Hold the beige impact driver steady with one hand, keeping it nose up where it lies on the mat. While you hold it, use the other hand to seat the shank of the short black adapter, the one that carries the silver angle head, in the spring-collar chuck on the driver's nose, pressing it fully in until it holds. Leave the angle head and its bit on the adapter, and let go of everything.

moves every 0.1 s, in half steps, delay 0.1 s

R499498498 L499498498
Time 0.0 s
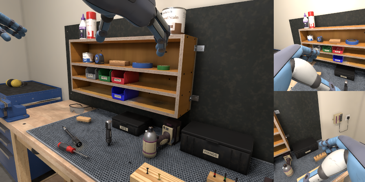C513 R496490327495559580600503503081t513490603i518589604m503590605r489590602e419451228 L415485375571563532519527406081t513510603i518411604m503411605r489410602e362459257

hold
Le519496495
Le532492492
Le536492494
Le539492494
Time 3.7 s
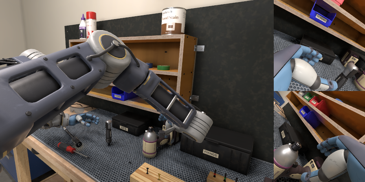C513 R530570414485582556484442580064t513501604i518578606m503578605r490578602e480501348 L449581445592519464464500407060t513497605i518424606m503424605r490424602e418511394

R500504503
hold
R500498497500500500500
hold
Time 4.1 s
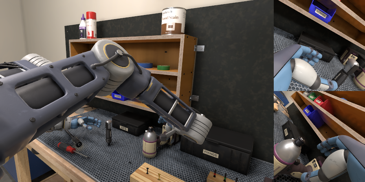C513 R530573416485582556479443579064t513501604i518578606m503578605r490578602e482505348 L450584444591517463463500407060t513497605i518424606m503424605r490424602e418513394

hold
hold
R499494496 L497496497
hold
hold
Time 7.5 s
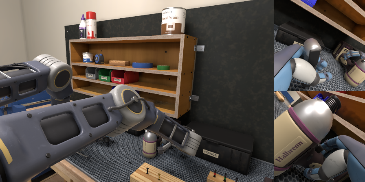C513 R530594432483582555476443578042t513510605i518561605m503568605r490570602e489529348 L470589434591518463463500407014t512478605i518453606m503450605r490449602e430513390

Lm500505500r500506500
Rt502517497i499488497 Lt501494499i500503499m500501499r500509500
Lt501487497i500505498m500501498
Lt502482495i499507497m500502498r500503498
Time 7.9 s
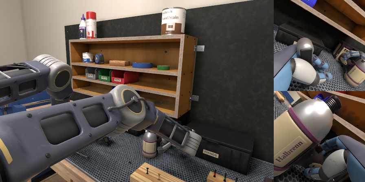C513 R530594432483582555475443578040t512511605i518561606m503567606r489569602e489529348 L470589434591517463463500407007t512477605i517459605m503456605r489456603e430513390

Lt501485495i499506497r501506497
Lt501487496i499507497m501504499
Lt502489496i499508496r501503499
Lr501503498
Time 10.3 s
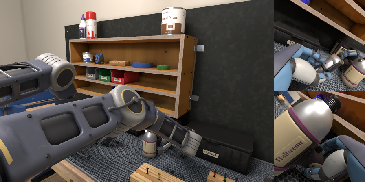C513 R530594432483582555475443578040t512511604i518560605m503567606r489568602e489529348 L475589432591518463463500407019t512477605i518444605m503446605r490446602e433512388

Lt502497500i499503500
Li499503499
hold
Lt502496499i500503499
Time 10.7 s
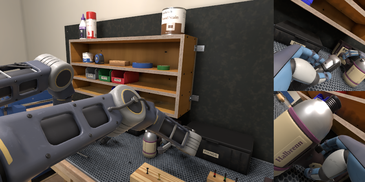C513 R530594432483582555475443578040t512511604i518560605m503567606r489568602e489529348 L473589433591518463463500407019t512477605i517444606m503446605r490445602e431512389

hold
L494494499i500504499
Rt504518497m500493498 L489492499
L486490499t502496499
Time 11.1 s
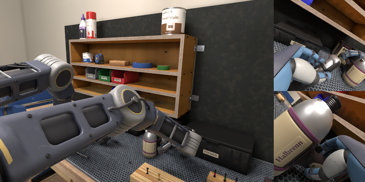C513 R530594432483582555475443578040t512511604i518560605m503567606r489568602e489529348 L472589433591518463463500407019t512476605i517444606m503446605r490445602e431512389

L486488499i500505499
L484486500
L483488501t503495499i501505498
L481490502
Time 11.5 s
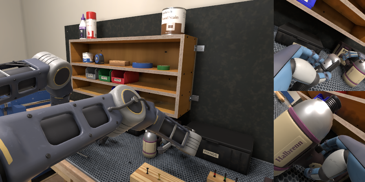C513 R530594432483582555475443578040t513511604i518560605m504567605r489568602e489529348 L469587433591518463463500407019t512477605i517445606m503446605r490445602e430511389

L480490501
L481492502i500505499
L484494503t502494499e498502501
L486494501i499505499
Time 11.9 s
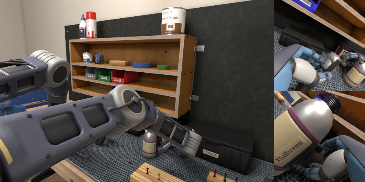C513 R530594432483582555475443578040t513511604i518560605m504567605r489568602e489529348 L466585434591517463463500407019t513477605i518445605m503446605r490445602e428509390

L487496500
hold
Lt501494498
L499498498t500494498
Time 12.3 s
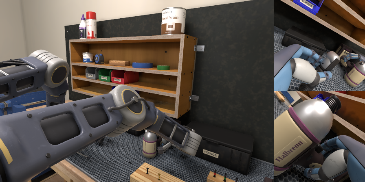C513 R530594432483582555475443578040t513511604i518560605m504567605r489568602e490529347 L463585435591517463463500407018t514476605i518446605m503445605r490445602e427510390

Lm500501500
Lr500501500
Lt500496499i500503500r500504500
L497500497t500494498i500503499m500502499r500506500
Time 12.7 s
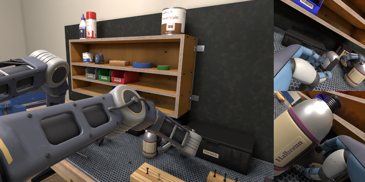C513 R530594432483582555475443578040t513511604i518560605m504567605r489568602e490529347 L463585435591517463463500407018t514476604i518446605m503445605r490445602e427510390

L495504497t500490498i500505499m500503499r500502499
L492508496t500489497i500506498r500503499
L492512496t499491498i500505499
L492514496t499497499i500502499m500501499r500502500
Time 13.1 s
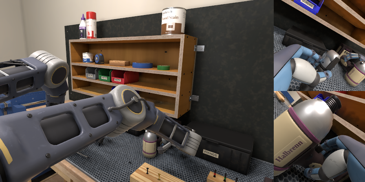C513 R530594432483582555475443578040t513511604i518560605m504567605r489568602e490529347 L463585435591517463463500407017t515475604i518446605m503446605r489446603e427510391

L491514495t498502500i500499500m500499500r500500501
L493510495m500499500
L497504497t499503501r500496500
Lm500499500r500497499
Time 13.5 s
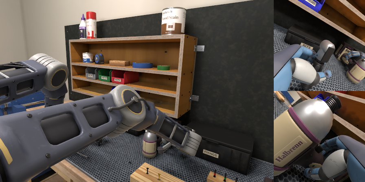C513 R530594432483582555475443578040t513511604i518560605m504567605r489568602e490529347 L461588434591518463463500407016t514474604i518447605m503446605r489446603e426513391

hold
hold
Lt499500500
Lr500501500
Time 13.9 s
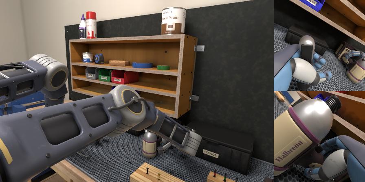C513 R530594432483582555475443578040t513511604i518560605m504567605r489568602e490529347 L461589434591517463463500407019t514476605i518445605m503445605r489443603e426513391

Li500502500m500502500r500503500
L509498492t500495499m500501500r500507500
L521498488t501490497i499504499m500502499
L530498486t501484495i499507498m500503499
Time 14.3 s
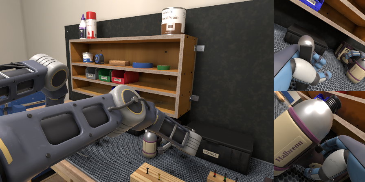C513 R530594432483582555475443578040t513511604i518560605m504567605r489568602e490529347 L462588434591517463463500407016t513474604i518447605m503446605r489448603e426513391

L530498486t501486496m500503499
L529498484i500505498m500503499
L527498486t499512504i500495502m500499501r500496500
L518498490
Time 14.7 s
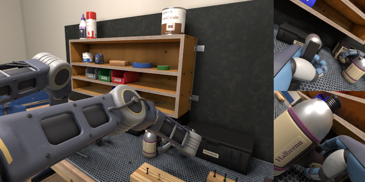C513 R530594432483582555475443578040t513511604i518560605m504567605r489568602e490529347 L469589431591518463463500407000t514461601i517452603m503449604r489450602e430511389

hold
hold
hold
hold
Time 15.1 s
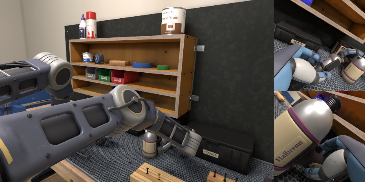C513 R530594432483582555475443578040t513511604i518560605m504567605r489568602e489529348 L471589430591518463463500407016t512475605i517446606m503447605r489446602e431511389

L503498497505500509500e518496490
L509502495509500521500i501502499
L514508491511500530500t501498499
L514512491515500534500
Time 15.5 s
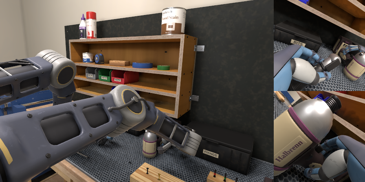C513 R530594432483582555475443578040t513511604i518560605m504567605r489568602e490529347 L472590430589529464463500407016t512476605i518446606m503447605r489446603e434509387

L515514493516500536500
L514516491514500535500
L514516491514500535500t501498500
L512516493515500534500i499502499
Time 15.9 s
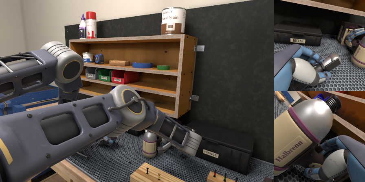C513 R530594432483582555475443578040t513511604i518560605m504567605r489568602e489529348 L475595428577555469463500407016t512475604i518446605m503447605r489446603e443504380

L511512494515500534500t501497499m500501500r500506500
L509508495515500537500t501493498i499504499m500502499
L506504495515500537500t501490497i500506499
L505500496515500534500t501490497i500507498m500502499
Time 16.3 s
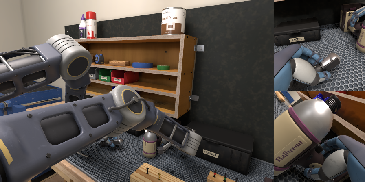C513 R530594432483582555475443578040t513511604i518560605m504567605r489568602e489529348 L477599428559577476462500407014t512474604i517446605m503448605r489451603e451499371

L503500497515500534500t501492498r501502499
L502500496515500534500t501495499i500505499m500501500e541496449
L505500496515500534500i500504499
L505502496515500537500
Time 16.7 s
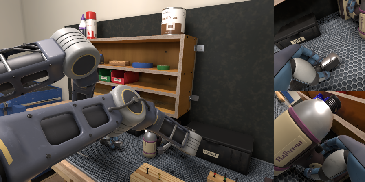C513 R530594432483582555475443578040t513511604i518560605m504567605r489568602e489529348 L477600428536592485462500407013t512473604i518447605m503449604r490452602e460497361

L503502497515500537500t501496499i500503499r500501500
L505502496515500534500t500497499i500502499m500499500
L503502495513500531500t500498499
L502500496512500527500t500498500i500501500
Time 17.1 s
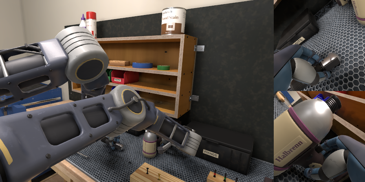C513 R530594432483582555475443578040t513511604i518560605m504567605r489568602e489529348 L477601428510599496462500407014t512474604i518447605m503448605r490452603e467498350

L502498499508500516500t500499500m500501500r500500499
Lt500501500i500499500m500499500r500499500
Lt500503500i500497500m500497500r500497500
Lt500505500i500494500m500495500r500495500
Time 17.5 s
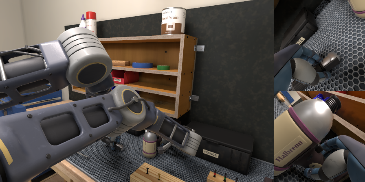C513 R530594432483582555475443578040t513511604i518560605m504567605r489568602e489529348 L477601428500600500462500407016t512475604i518446605m503448605r490451602e470499346

Lt501510500i500491500m500490500r500486500
Lt501510500r500487499
Lr500489499
Lt500502500r500496500
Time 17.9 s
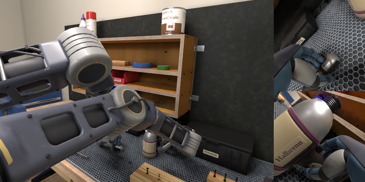C513 R530594432483582555475443578040t513511604i518560605m504567605r489568602e489529348 L477601428500600500462500407035t513485604i518438605m503438605r490437602e470499346

Lt500499500
Lr500501500
L496498498m500499500
L493496501
L488496502
L485496504
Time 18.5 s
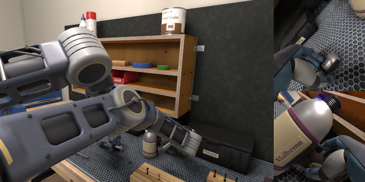C513 R530594432483582555475443578040t513511604i518560605m504567605r489568602e489529348 L476601428500600500462500407036t513485604i518437605m503437605r490436602e470499346

L484498505
L484498505
hold
L496498498
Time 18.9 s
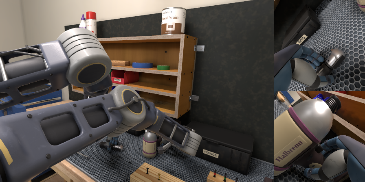C513 R530594432483582555475443578040t513511604i518560605m504567605r489568602e489529348 L473601429500600500462500407036t513485604i518437605m503436605r490436602e470499347

hold
hold
L497500497500492500500
L496502498500486500500
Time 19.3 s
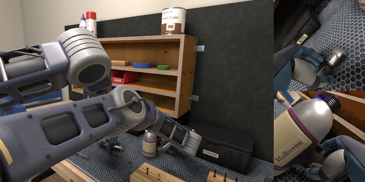C513 R530594432483582555475443578040t513511604i518560605m504567605r489568602e489529348 L473601429500600500463500407036t513485604i518437605m503436605r490436602e470499347

L496502498500484500500
L494502499500486500500
L496500498500492500500
hold
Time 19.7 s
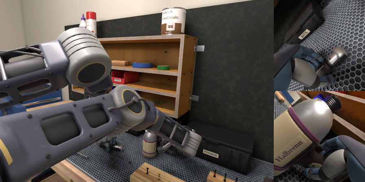C513 R530594432483582555475443578040t513511604i518560605m504567605r489568602e489529348 L472602429500600500473500404036t513485604i518437605m503436605r490436602e470499347

L499498498
Lt500495500i500505500m500504500r500505500
hold
Lm500504500r500505500
Lt500496500i500504500m500504500r500505500
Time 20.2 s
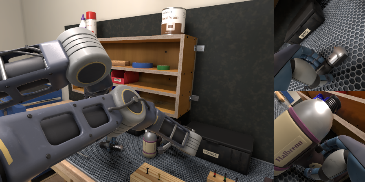C513 R530594432483582555475443578040t513511604i518560605m504567605r489568602e489529348 L472602429500600500474500404029t513482604i518441605m503440605r490440602e470499347

Li500504500m500504500r500505500
Lt499501500i500504500m500504500r500505500
Li500504500m500504500r499500500
Li500505500m500504501r500499500
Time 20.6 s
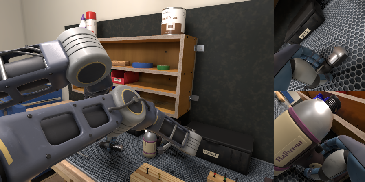C513 R530594432483582555475443578040t513511604i518560605m504567605r489568602e489529348 L472602429500600500474500404024t513482605i518445605m503444605r490444602e470499347

Li500503500m500504500
Lt500494499m500500499r500501500
Lt501486497i499505498m500501499
Rt503518498m500492498r501498500 Lt502480495i499508497m500503498r500503499
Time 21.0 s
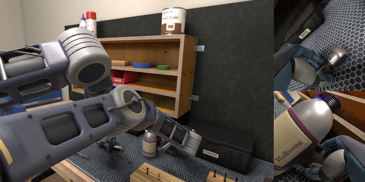C513 R530594432483582555475443578040t513511604i518560605m504567605r489568602e489529348 L472602429500600500474500404023t513482604i518447606m503446605r489444602e470499347

Li499510496m501505498
Lt501482495i500511496m501506498r501503499
hold
L499494498r500502500
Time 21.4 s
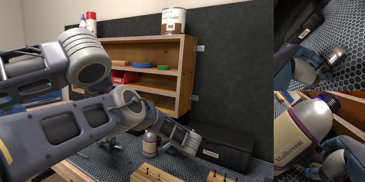C513 R530594432483582555475443578040t512511605i518560605m504567605r490568602e489529348 L472602429500600500474500404020t513479604i517447605m504446605r490445602e470499347

L499490498r500501500
L499486498
L499484498
L499488498
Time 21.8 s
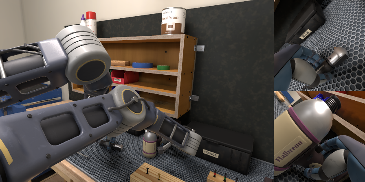C513 R530594432483582555475443578040t512511605i518560605m504567605r490568602e489529348 L472600429500600500474500404020t513479604i518447605m504446605r490445602e469498347

hold
L499496498
hold
L499494498
L499480498498500491500
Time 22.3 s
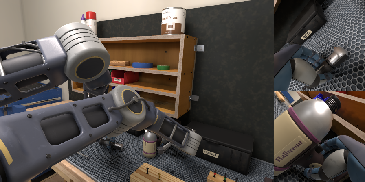C513 R530594432483582555475443578040t512511605i518560605m504567605r490568602e489529348 L472600429500600500474500404020t513479604i518447605m504446605r490445602e469496347

L496464498496500483500
L494448499493500475500e464448522
L494438499490502469500e452440529
L499436498489502465500e449444529
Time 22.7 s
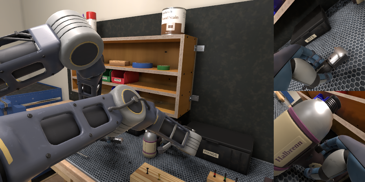C513 R530594432483582555475443578040t512511605i518560605m504567605r490568602e489529348 L472591429515599496474500404020t513479604i518447605m504446605r490445602e465490349

L503440497489502465500e452454526
L510444497489502465500e455462524
L516450495489502465500
L524454491488504463500
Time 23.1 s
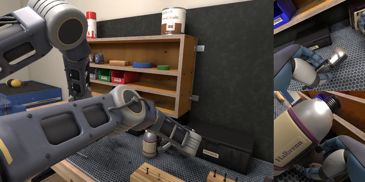C513 R530594432483582555475443578040t512511605i518560605m504567605r490568602e489529348 L474580429537592489472500404020t513479604i518447605m504446605r490445602e454479354

L526458491488504463500
L529460492486504465500
L531460490486502465500
L529460492488502463500
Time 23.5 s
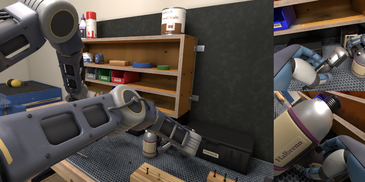C513 R530594432483582555475443578040t512511605i518560605m504567605r490568602e489529348 L482569427563575478469498405020t513479604i518447605m504446605r490445602e447475359

L529462492488502463500
L531462490488504463500
L531462490488504463500
L531462490488502466500
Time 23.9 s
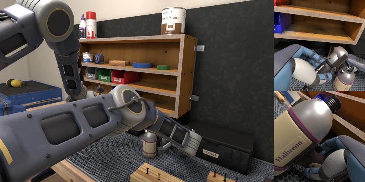C513 R530594432483582555475443578040t512511605i518560605m504567605r490568602e489529348 L489562425578555472467499406020t513479604i518447605m504446605r490445602e443475362

L532462489488502466500
L534462491488504463500t503482495r500502499
L534464491488504463500
L537470488488502466500
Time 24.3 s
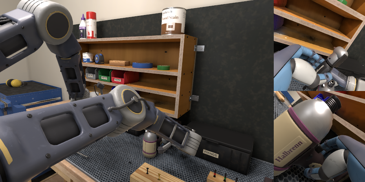C513 R530594432483582555475443578040t512511605i518560605m504567605r490568602e489529348 L496553423589530466465499406020t513479604i518447605m504446605r490445602e441477366

L545480486489502468500
L554498484491502474500
L557510482492502478500
L551516484495502484500
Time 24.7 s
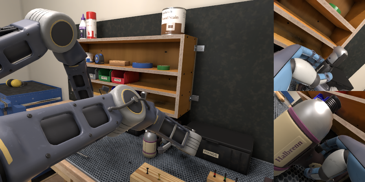C513 R530594432483582555475443578040t512511605i518560605m504567605r490568602e489529348 L508549420593503463463500407020t513479604i518447605m504446605r490445602e442482369

L540516488497500490500
Rt504518497i499489498 L522508492
L506500495499500498500
hold
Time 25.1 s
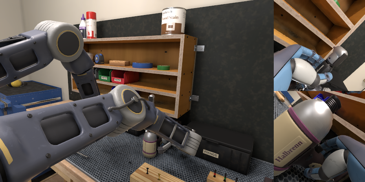C513 R530594432483582555475443578040t513511605i518560606m504567605r490568602e489529348 L516552418593496463463500407020t513479604i518447605m504446605r490445602e446489370

hold
L502502499502500499500
L502506499
L502508499502500496500
